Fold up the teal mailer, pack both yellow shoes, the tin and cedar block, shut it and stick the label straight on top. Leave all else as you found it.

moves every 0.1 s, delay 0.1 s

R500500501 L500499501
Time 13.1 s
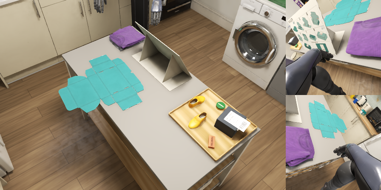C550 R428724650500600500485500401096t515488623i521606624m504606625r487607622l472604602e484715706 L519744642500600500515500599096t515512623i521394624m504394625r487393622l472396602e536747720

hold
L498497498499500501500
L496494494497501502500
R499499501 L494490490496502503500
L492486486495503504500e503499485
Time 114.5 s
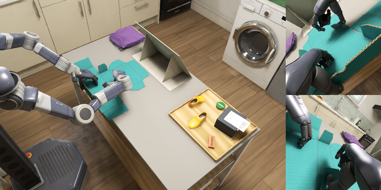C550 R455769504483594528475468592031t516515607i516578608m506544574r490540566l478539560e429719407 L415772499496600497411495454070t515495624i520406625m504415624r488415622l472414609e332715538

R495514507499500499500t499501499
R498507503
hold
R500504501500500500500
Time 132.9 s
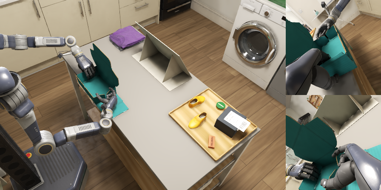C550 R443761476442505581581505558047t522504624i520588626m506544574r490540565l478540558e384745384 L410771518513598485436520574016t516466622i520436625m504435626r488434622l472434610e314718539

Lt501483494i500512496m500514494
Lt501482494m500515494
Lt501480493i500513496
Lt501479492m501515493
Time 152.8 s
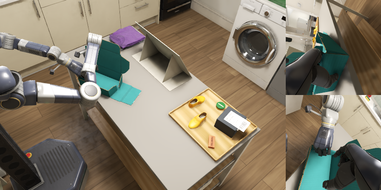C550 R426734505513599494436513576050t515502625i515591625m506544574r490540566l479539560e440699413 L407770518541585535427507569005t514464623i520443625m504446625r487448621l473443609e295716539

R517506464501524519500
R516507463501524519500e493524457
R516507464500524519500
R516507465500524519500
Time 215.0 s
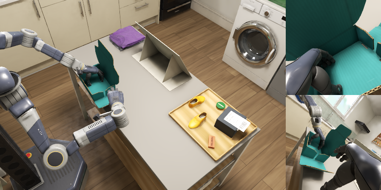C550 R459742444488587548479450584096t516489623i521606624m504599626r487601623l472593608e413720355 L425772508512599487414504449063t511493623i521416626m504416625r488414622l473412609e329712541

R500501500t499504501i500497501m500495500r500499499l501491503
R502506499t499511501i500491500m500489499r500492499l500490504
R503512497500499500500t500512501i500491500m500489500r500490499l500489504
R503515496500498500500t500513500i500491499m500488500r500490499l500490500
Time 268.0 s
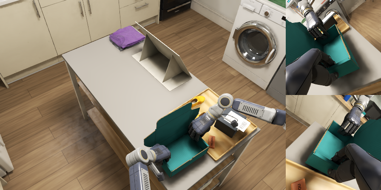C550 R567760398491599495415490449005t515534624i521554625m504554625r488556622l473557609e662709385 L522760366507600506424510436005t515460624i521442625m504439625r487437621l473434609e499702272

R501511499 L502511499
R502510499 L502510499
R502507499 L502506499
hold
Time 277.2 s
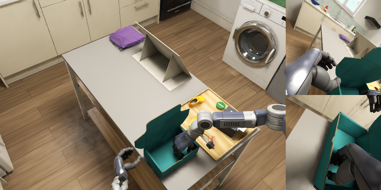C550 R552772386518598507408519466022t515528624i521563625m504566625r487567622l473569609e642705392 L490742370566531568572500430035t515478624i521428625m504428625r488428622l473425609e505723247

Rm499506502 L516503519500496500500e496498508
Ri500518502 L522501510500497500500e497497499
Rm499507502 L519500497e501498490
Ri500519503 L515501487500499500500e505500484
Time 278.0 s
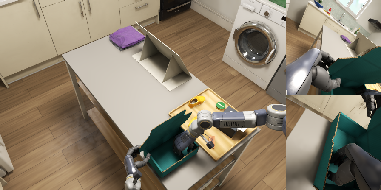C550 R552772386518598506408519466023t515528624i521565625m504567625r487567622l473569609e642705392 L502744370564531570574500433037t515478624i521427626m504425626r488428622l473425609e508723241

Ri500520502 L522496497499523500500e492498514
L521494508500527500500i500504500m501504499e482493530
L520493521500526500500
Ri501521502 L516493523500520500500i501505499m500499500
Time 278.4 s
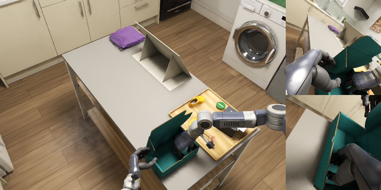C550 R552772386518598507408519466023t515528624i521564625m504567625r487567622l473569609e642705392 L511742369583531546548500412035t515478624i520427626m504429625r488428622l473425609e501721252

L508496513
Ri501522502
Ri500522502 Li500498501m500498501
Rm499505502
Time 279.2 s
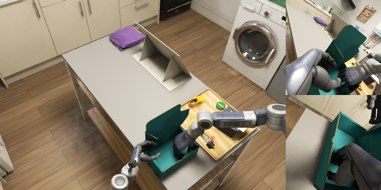C550 R552772387518598507408519466024t515528624i521565625m504567625r487567622l473569609e642705392 L513741371589531534536500407031t515476624i521431625m504430625r488430622l473427609e500720255

L480500473t500501501i500498501m501500500l500503500e501497481
L485501475500504506500t500495499i500501500m500501499e496492486
L494501479499511515500t501488498i500505499m500503499
Rm500503502 L501500482498516522500t501484496i500509498m500505499
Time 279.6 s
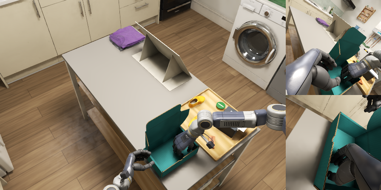C550 R552772387518598507408519466024t515528624i521565625m504567625r487567622l473569609e642705392 L506741360588537531532502405025t515473624i521433625m504433625r488433622l473431609e498716249

L503501484497517525500t500501500i500500501m500499500
Ri501524501 L504501483497517525500t499508502m500498501
L505501483498517524500i500495501e485473499
L505501483498517524500
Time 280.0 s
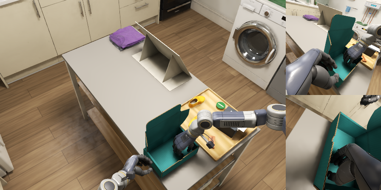C550 R552772387518598507408519466024t515528624i521566625m504567625r487567622l473569609e642705392 L507743352573568508506505400021t515470624i521435626m504434625r488433622l473431609e492706248

Rm499503502 L505501483498517525500
R503502500i500522502 L511502491498517525500
R504487501m499503502 L520504504499518524500
R503473501m500501500 L528505514501518524500e488476528
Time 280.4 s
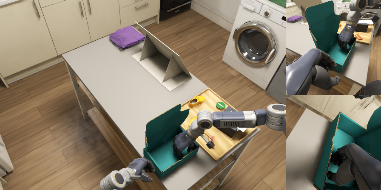C550 R552771387519598507408520466031t515528624i521578627m503569627r487567622l473569609e642704393 L510745346543590490479499402024t515473624i521434625m504434625r488433622l473431609e487695251

R503463501i500492500m501497498 L531504516501518524500e489474534
R504460500i500481499 L532504514501517524500e492474539
R505461500i500480499 L532505513502517524500e496475543
R510469505496504501500 L526505514502515518500e500482540
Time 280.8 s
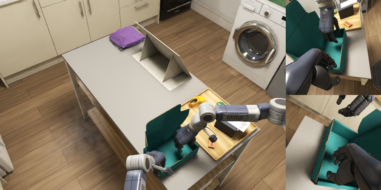C550 R553755387519598507408520466028t515527624i521574627m504567625r487567622l473569609e644696396 L521748353505599484456488411024t515473624i521434625m504434625r488433622l473431609e483684267

R519480512488511503500i500495499 L515505515500510509500
R526488518483517505500e535510491 L507505516499506503500
R529491519482519505500e536512488 L505505516499505501500
R530491518482519505500e533514486 L505505515500505500500
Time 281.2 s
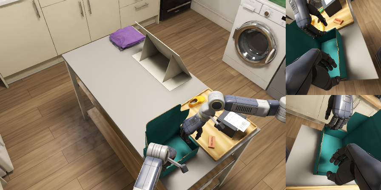C550 R561747393513598486402511481024t515528624i521566625m504567625r487567622l473569609e658699393 L526750360489598484445481418024t515473624i521434625m504434625r488433622l473431609e484682279

R530492517482518505500e530515484 L505504514500505500500
R529491518482518505500e527514483 L505504514499505500500
R529492517482518505500e525512483 L505504515499505501500
R523494513486514504500 L504504511500504501500
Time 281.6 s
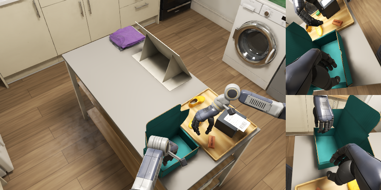C550 R574743400498591458400501508024t515528624i521566625m504567625r487567622l473569609e671705385 L528752367488598484439479423024t515473624i521434625m504434625r488433622l473431609e487684287

R511497506494507502500 L502501505
hold
hold
hold
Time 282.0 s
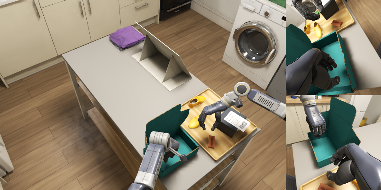C550 R578742402491587451401500517024t515528624i521566625m504567625r487567622l473569609e673706383 L529752369486598484438479425024t515473624i521434625m504434625r488433622l473431609e487684289

L500500499
R501499499
L499500498
L499500497
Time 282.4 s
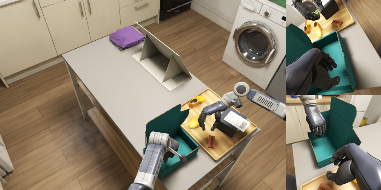C550 R578742402491587451401500517024t515528624i521566625m504567625r487567622l473569609e673706383 L528753369486598484438479425024t515473624i521434625m504434625r488433622l473431609e487684288

hold
hold
hold
R498500506493510505500t500495500i500505500m500504500r500505500l500505500 L500506499
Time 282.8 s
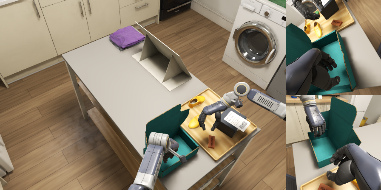C550 R578742402491587451401500517024t515528624i521566625m504567625r487567622l473569609e673706383 L528753369486598484438479425024t515473624i521434625m504434625r488433622l473431609e487684288

R497501513486520510500t500494500m500505500r500506500 L500512500
R497501516484523512500 L500515500
R497501515484524513500i500502500e504523478 L500514499
R496501514484524512500 L499514499
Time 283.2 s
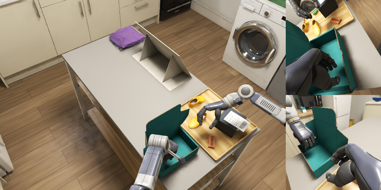C550 R575742409460570441413492548035t515522624i521571625m504572625r487572622l473574609e675716375 L528759369487598484438479425024t515473624i521434625m504434625r488433622l473431609e488688288

R496501514484524512500 L499514499
R496501514484523512500 L500514499
R496501513484523512500 L500514500500501500500
R495501512485523512500e496521473 L499514500
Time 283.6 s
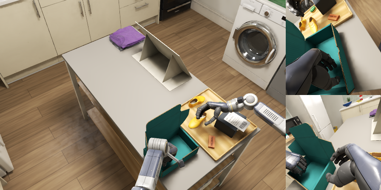C550 R572741415429546446437494577035t515522624i521572625m504572625r487572622l473574609e675727363 L528765369486598484437479425024t515473624i521434625m504434625r488433622l473431609e489692289

R495501510486522511500e495518475 L499514499e503506502
R497501506491513507500e496511485 L499514499e502505502
R499500501 L500513499
R500499499500501500500 L500513499
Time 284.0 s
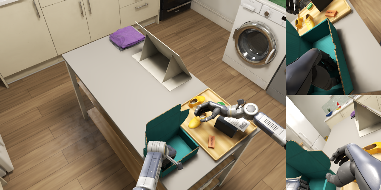C550 R570741419415530457454500589035t515522624i521572625m504572625r487572622l473574609e673731356 L527771369486598484437479425024t515473624i521434625m504434625r488433622l473431609e490693290

L500512499
L499510497
Li500496502m500497501
L498509496i500494502
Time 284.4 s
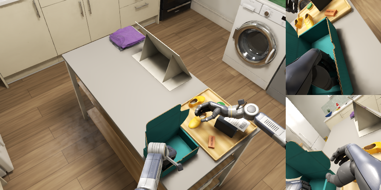C550 R570741419415530457455500589035t515522624i521572625m504572625r487572622l473574609e674732356 L528772370487598485437481425021t515473624i521438624m504437624r488433622l473431609e491696290

Li500493503m500495502
Li500492503
Li500491503m500494502
R499500499 Li501490503m500494502
Li501489503
Li501488503m499494503
Li501487503m499494503
Li501486503m499493503
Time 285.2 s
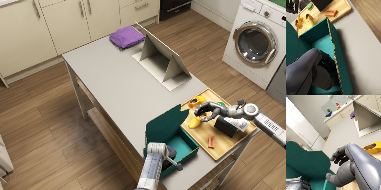C550 R570741419415531457455500589035t515522624i521572625m504572625r487572622l473574609e673732356 L528772370488598486437481425022t515473624i521438624m504435625r488433622l473431609e491696290

Li501485503
R494500503500501500500 Li501485503
R486502508500502500500 Li501484503m499493503
R481504511500504500500 Li501484503
R479505513500505500500 Li501483503
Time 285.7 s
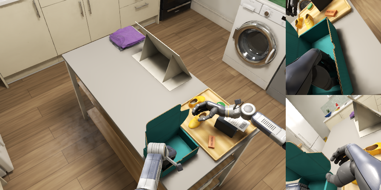C550 R565742422414531460458500591035t515522624i521572625m504572625r487572622l473574609e670732359 L528772370487598486437481425023t515473624i521437625m504434625r488433622l473431609e491696289

R478504505500505500500 Li501482503
R477502492500504500500e495500502 Lm499493503
R483501483500503500500e501502496 Li501481503
R496500482e506504489
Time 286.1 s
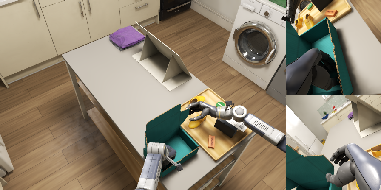C550 R556743420412531464463500593035t515522624i521572625m504572625r487572622l473574609e668732360 L528772370487598486437481425023t515473624i521437625m504434625r488433622l473431609e491696289

R507501482500501500500e509505483 Li501480503
R511502483 Li501480502
R510502482500497500500 Li501480502
R509502479500493500500 Li501479502
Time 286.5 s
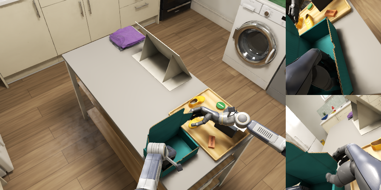C550 R560744412412530465463500593037t515522624i521573625m504574626r487572622l473574609e671734353 L528772370487598486437481425024t515473624i521436625m504433625r488433622l473431609e491696289

R503500478500485499500m500497499
R495496479500477499500m500496499
R485493483500473500500i500497500m500496499e489484541 Li501478502m500495503
R474493489500473500500i500496500m500498500e478480550
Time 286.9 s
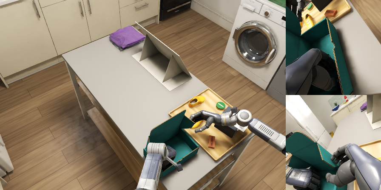C550 R559743403426531441437500578036t515522624i521575626m504571625r487572622l473574609e670731360 L528772370487598486437481425024t515473624i521436625m504433625r488433622l473431609e491696289

R474493493500480500500i500495499m500501500e476484540 Li501477502
R485495497500491501500e486492519
Re496498504 Li501477502
R499500499500500500500i500502500 Li501477502
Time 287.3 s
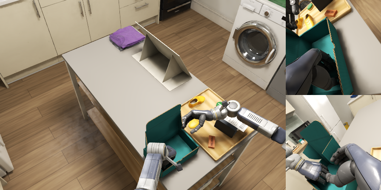C550 R553741401438531428424500565034t515522624i521569625m504571625r487572622l473574609e663727370 L528772370487598486437481425024t515473624i521435625m504433625r488433622l473431609e491696289

Ri500502501m500502501 Li501477502
Lm499495502
R509500502t500491500i500510500m500512500r500509500l500509500
R527500507t500483500i500518500m500518500r500517500l500515500
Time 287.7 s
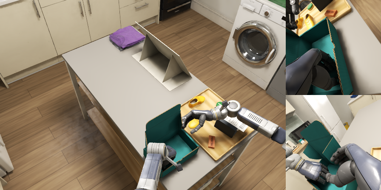C550 R555741401438531428424500565038t515520624i521572625m504574625r487574622l473576609e664727370 L528772370487598486437481425025t515473624i521434625m504433626r488433622l473431609e491696289

R539500509501500499500t500483500i500522499m500519499r500517500l500515500 L499506497
R540499506504500496500i500519499m500510500e524495491 L500496497
R537497500508499493500t500495500i500508499 L501481498m500498501
R535494494511499490500i500499500l500502499 L502465498i500489500m500502499e493478499
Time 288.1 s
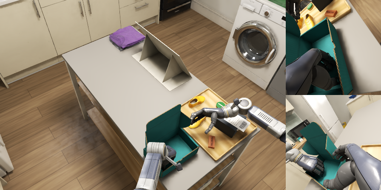C550 R571741404440539430424500565075t515504624i521596624m504591625r487591622l473591609e674726365 L527768369487598484437480425037t515473624i522414627m503429627r488433622l473431609e490694289

R533494494514498489500i500495501l500502499 L501457496500499501500i499513499m501504498e492474498
R532494501516497488500 L501460492500498500500i499520499m500504498e493478495
R531496519519496486500 L500470489500497499500i499518498
R529499543522494485500e506467529 L498482485501495499500i500509499
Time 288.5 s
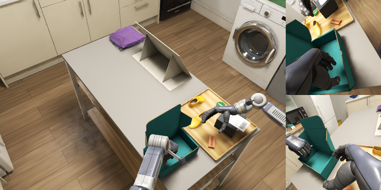C550 R586740407452565441422498562073t515503624i521591625m504591625r487591622l473593608e684718365 L528752367487598484439480423027t515473624i521430626m504433625r488433622l473431609e487684286

R528500558524492484500e498464537 L497491482501493499500m500501500
R528500561526491483500e494465534 L497493481501493499500
R528501557525492484500e492470527 L494492480501492499500
R526501551523493486500e491475521 L490491478503490499500
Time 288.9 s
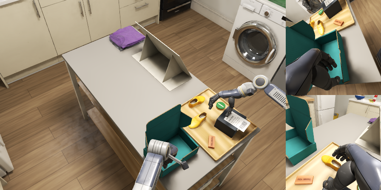C550 R599741434476591466414497551073t515503624i521591625m504591625r487591622l473593608e682703379 L526748359490598485447482417025t515473624i521433626m504434625r488433622l473431609e484682276

R521504540519495489500e492483515 L477488477505485499500
R514507526513496492500 L461483476508477499500
R509509517509498494500 L450481476510472499500e501494439
R507508514508498496500 L447481475511471499500
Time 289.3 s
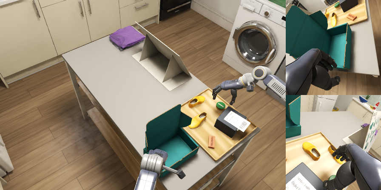C550 R606744449490598485411498545073t515503624i521591625m504591625r487591622l473593608e680698384 L511741349495600494477493403025t515473624i521433626m504434625r488433622l473431609e483679253

R507508514507498496500 L447481475511471499500
R507509515507498496500 L448480475511470500500
R508509515507498496500 L449480476511470500500e517504457
R508509515507498496500 L449481476511471499500e518506463
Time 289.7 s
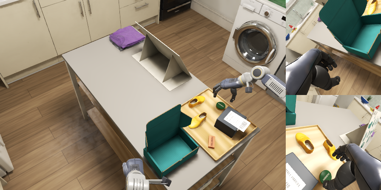C550 R609748456497600495409499542073t515503624i521591625m504591625r487591622l473593608e677699385 L488733339495599509521510403025t515473624i521433626m504434625r488433622l473431609e490681230

R506507511506499496500 L460485481509478500500e514506476
R503503504 L481493490504489500500e506503491
Le501503499
R501499500
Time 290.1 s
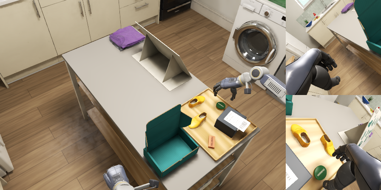C550 R611750459500600500409500541073t515503624i521591625m504591625r487591622l473593608e677698386 L478729334493598516541517411025t515473624i521433626m504434625r488433622l473431609e494683224

L501500500
hold
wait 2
R501499498
hold
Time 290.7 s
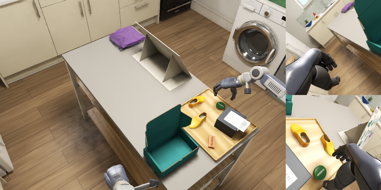C550 R611750459500600500409500541073t515503624i521591625m504591625r487591622l473593608e677698386 L478729334493599516541517410025t515473624i521433626m504434625r488433622l473431609e494683224

hold
hold
R501517499
R502534498
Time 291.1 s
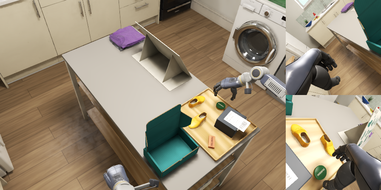C550 R611753459500600500409500541073t515503624i521591625m504591625r487591622l473593608e676700385 L478729334493599516541517410025t515473624i521433626m504434625r488433622l473431609e494683224

R501540498
R501537499e490514499
R500529499
R501519499
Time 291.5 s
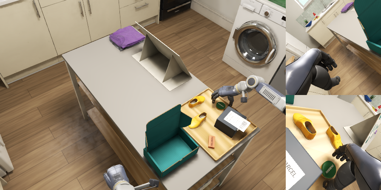C550 R612769459500600500409500541073t515503624i521591625m504591625r487591622l473593608e673706384 L478729335493599516541517410025t515473624i521433626m504434625r488433622l473431609e494683224

R500509499
hold
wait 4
R501499500
hold
